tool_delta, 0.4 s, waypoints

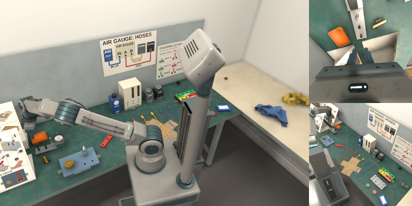R -661 959 865, -19 98 -5, 31 1 -95, 24. Base. Camera 1908, 2 63 77, 100 -3 0

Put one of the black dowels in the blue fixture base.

R520505605499500500500 B500500500
